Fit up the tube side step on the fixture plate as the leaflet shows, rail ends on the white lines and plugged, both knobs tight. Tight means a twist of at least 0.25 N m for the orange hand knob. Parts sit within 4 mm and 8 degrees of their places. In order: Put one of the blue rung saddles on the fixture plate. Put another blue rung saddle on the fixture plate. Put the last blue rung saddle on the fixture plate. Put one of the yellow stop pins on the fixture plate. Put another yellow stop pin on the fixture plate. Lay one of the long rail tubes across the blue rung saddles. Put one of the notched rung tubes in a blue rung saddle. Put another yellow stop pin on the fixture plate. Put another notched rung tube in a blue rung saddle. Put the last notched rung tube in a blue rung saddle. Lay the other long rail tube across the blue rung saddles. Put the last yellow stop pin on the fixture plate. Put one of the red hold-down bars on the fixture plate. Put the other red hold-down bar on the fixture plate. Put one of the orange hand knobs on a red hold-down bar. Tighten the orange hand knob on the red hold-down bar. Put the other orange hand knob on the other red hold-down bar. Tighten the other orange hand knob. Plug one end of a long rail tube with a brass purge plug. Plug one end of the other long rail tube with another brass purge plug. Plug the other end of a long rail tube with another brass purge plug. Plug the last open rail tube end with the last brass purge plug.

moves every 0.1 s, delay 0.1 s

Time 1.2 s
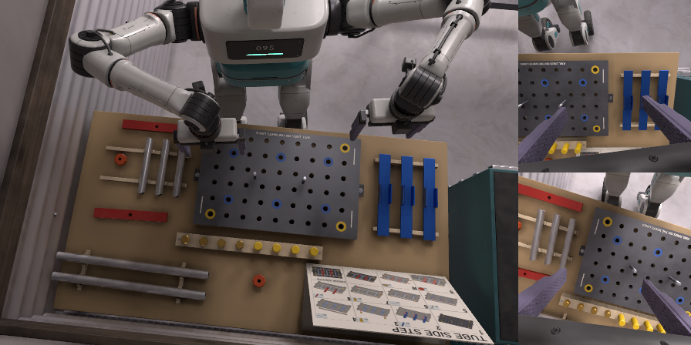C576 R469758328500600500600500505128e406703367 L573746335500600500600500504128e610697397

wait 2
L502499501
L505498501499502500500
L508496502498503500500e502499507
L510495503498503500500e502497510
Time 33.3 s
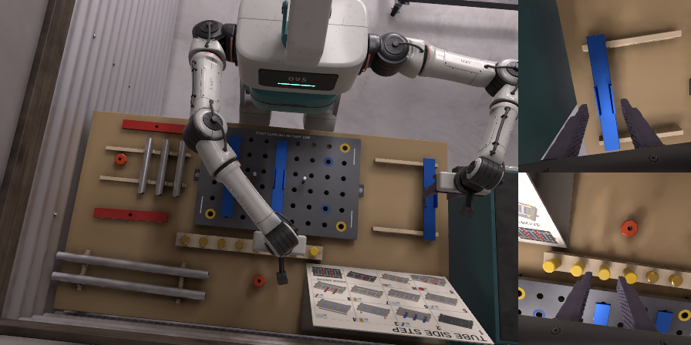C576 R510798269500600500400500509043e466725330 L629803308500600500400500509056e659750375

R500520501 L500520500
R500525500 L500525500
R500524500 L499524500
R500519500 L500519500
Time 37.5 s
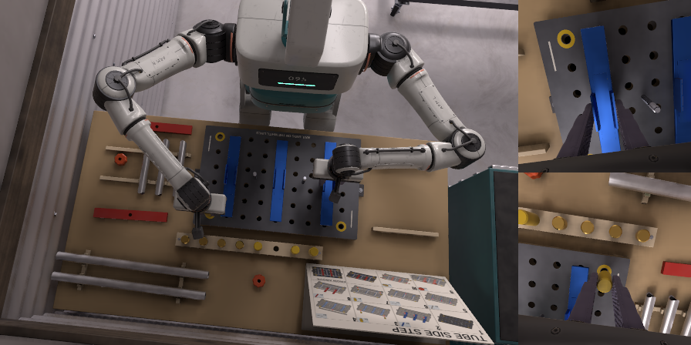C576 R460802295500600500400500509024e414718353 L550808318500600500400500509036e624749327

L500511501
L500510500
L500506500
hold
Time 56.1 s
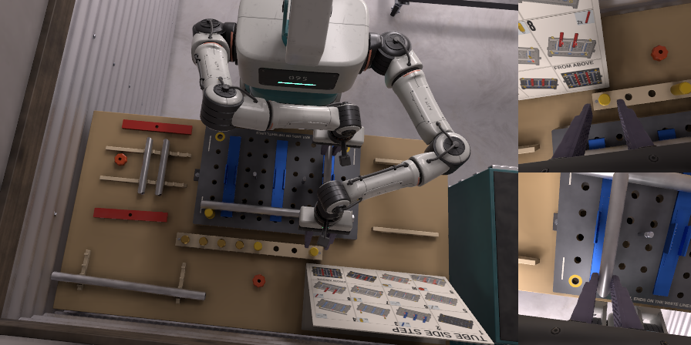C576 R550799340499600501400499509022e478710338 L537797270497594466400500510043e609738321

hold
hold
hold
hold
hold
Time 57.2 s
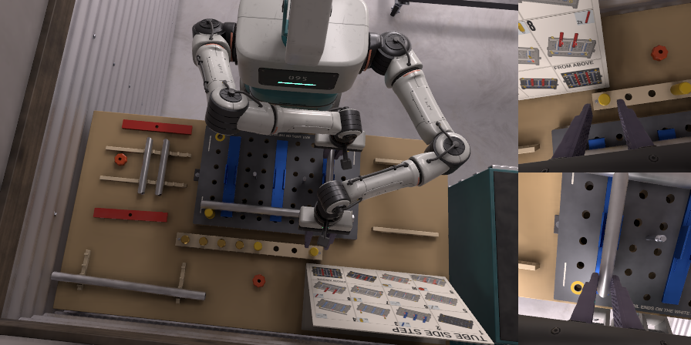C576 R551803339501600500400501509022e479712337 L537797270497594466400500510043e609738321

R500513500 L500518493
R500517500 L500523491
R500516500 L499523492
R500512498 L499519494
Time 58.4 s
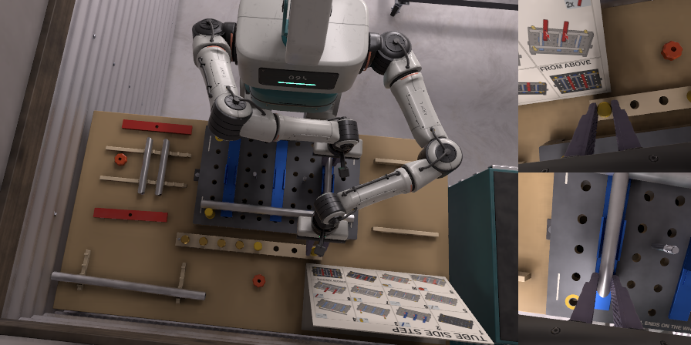C576 R551812336500600500400500509022e481716335 L537810266497594466400500510024e608745320

hold
hold
R499500498500500500520
hold
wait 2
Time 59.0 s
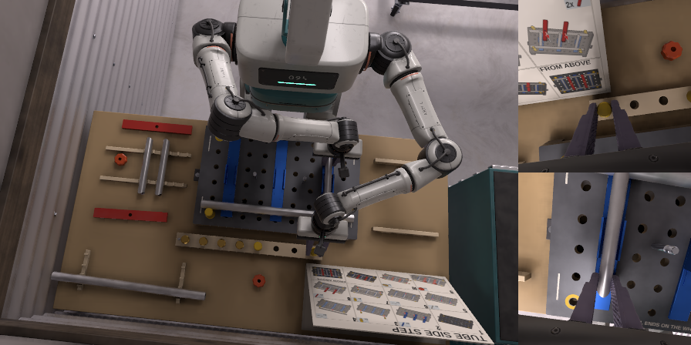C576 R551812335500600500400500509033e481716335 L537810266497594466400500510024e608745320

hold
hold
R500493501
R500481501
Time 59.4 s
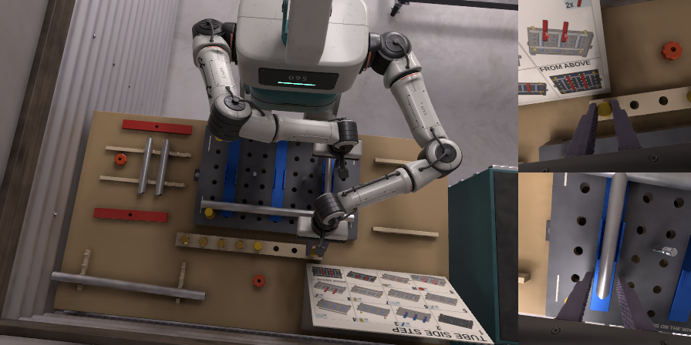C576 R551811335500600500400500509042e480716335 L537810266497594466400500510024e608745320

R492474501
R477474503
R459482505
R444491507500500499500
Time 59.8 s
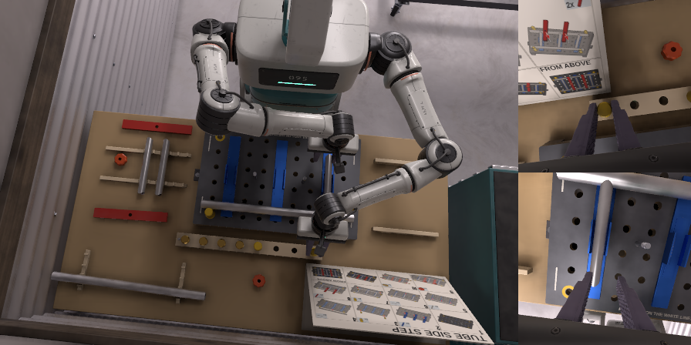C576 R541800336501600500400501509042e469709337 L537810266497594466400500510024e608745320

R435498508
R433502508501500499500
R433504508501500499500
R432504508
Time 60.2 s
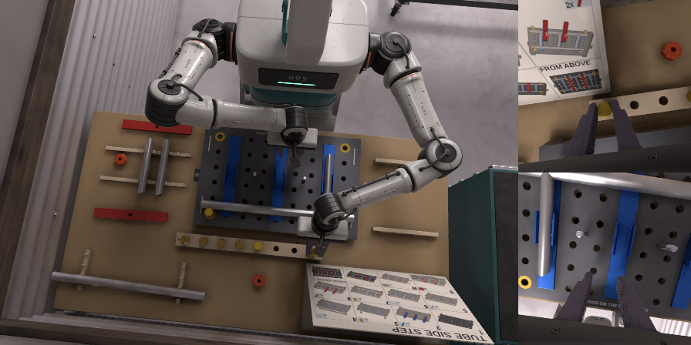C576 R513800340504600500400504509042e440708342 L537810266497594466400500510024e608745320

R432504508500500500500e432508533
R432504508500500500500e431513542
R432504508500500500500e434522549
R432505508500500500500e437531558
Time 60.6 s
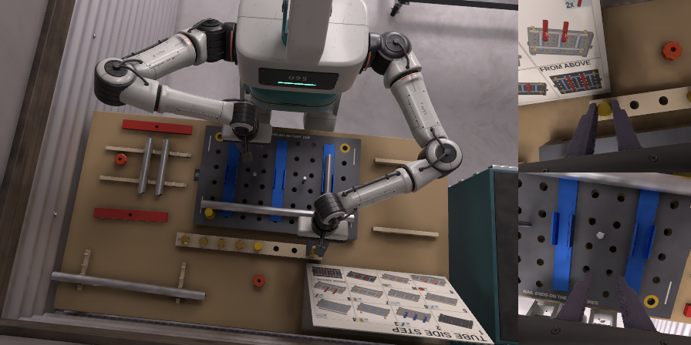C576 R484802343506600499401506509042e409715360 L537810266497594466400500510024e608745320

R432505508500500500500e444538566
R432504508500500500500
R432504508501500500500
R432505509501500500500
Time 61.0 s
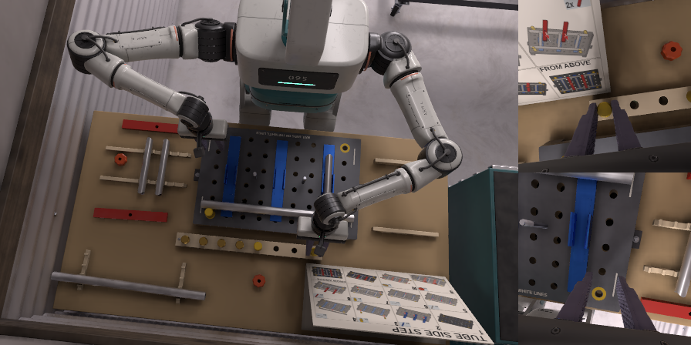C576 R455804347508600499401508509042e388736391 L537810266497594466400500510024e608745320

R432504508
R434504508500500501500
R442504507
R455504506501500501500
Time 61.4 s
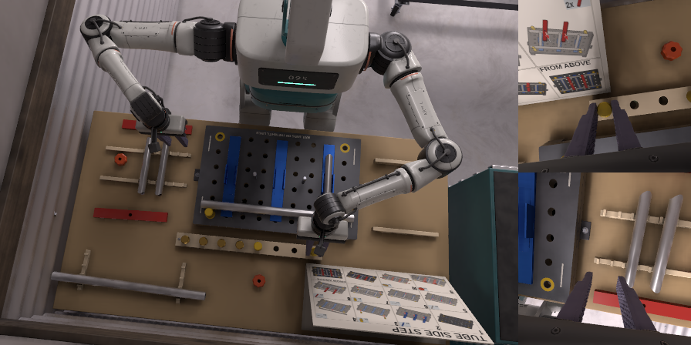C576 R428805350510600498401510509042e388757415 L537810266497594466400500510024e608745320

R471502504
hold
hold
R499500500
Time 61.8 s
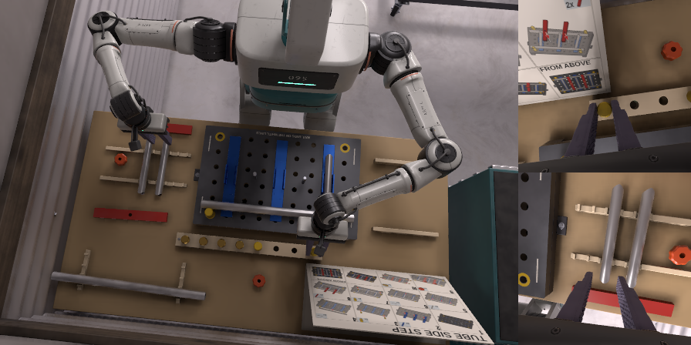C576 R421806351509600499401509509042e389760419 L537810266497594466400500510024e608745320

hold
R500505500
R500514499
R501522499
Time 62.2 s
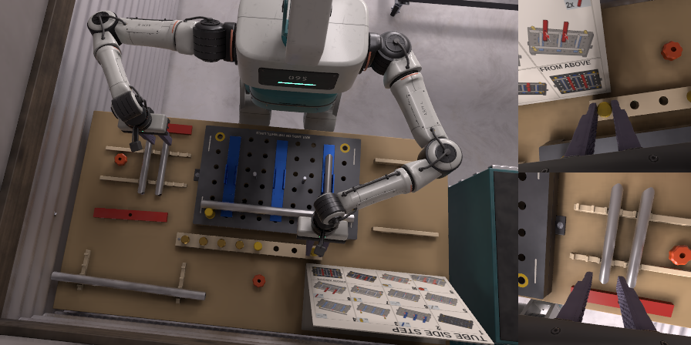C576 R421808351509600499401509510042e389760419 L537810266497594466400500510024e608745320

R502525500e501497505
R502522500
R501516500
R501511500500500500460
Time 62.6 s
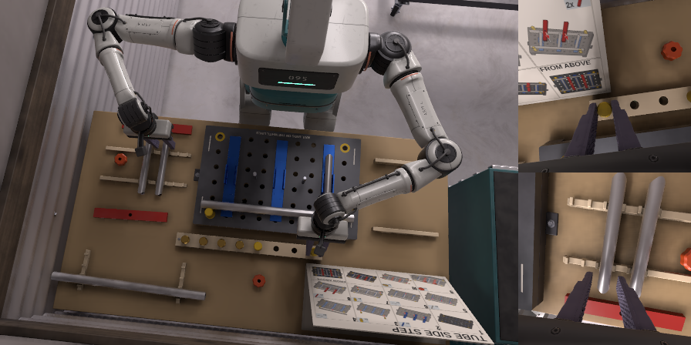C576 R422818351509600499401509510042e389759421 L537810266497594466400500510024e608745320

R500506500500500500460
R500502499500500500460
R500500500500500500466
hold
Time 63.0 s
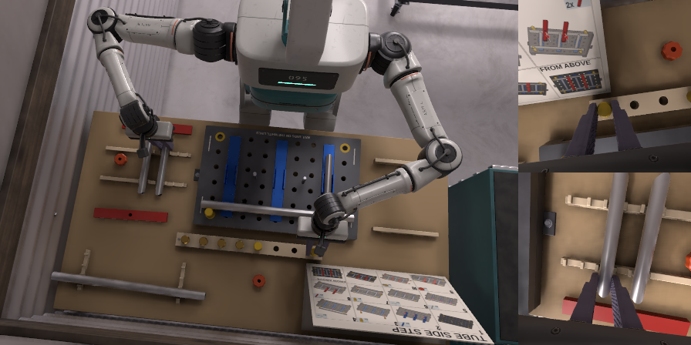C576 R422819350509600500401509509022e389759421 L537810266497594466400500510024e608745320

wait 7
R500488500
R502476500
R515467498
R530464497499500501500
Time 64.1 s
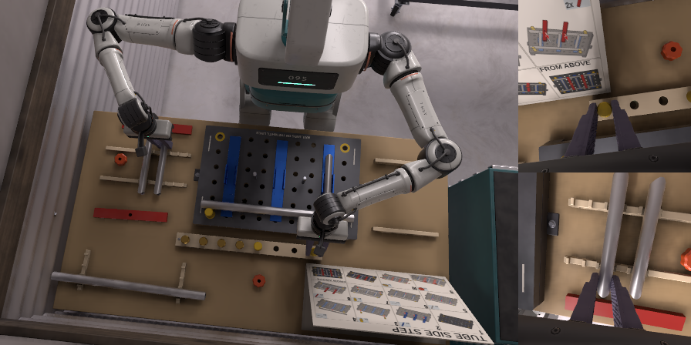C576 R422814351509600500401509510022e389758420 L537810266497594466400500510024e608745320

R542469495
R550479495500500501500
R554487495500500501500
R556490495500500501500e507458445
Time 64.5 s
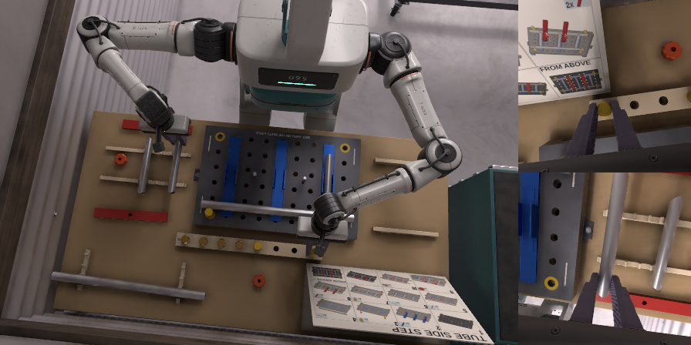C576 R442801349506600499401506510022e386744399 L537810266497594466400500510024e608745320

R556491495e515454444
R556491495500500500500e523455443
R556492495500500500500e532458443
R557492494e540461446
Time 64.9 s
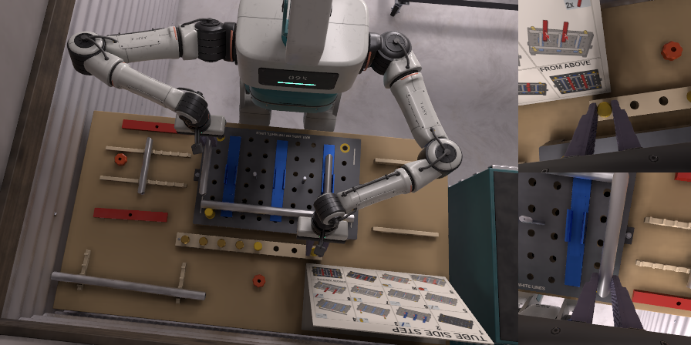C576 R465797347503600500400503509022e397724374 L537810266497594466400500510024e608745320

R557491494499500500500
R557491494499500500500
R557493494500500500500
R557496494500500500500
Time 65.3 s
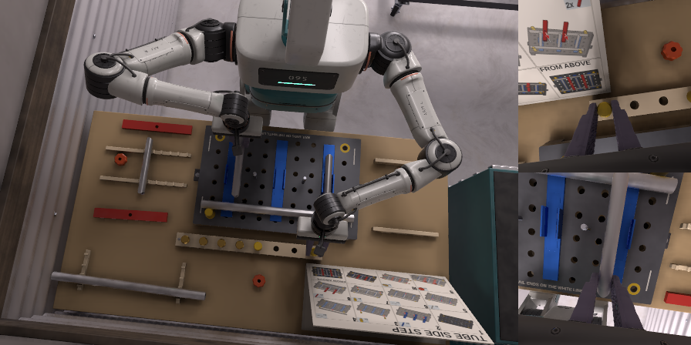C576 R490794345501600500400501509022e419711353 L537810266497594466400500510024e608745320

R555504494e557486471
R549514495499500500500
R533521496
R517523496
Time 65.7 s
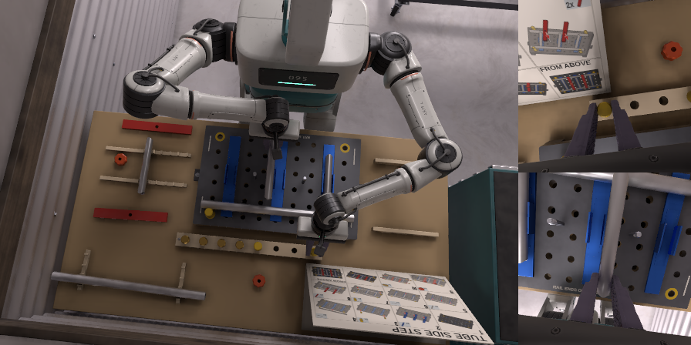C576 R511798343499600501400499509022e441708342 L537810266497594466400500510024e608745320

R506515497
hold
R500500499
hold
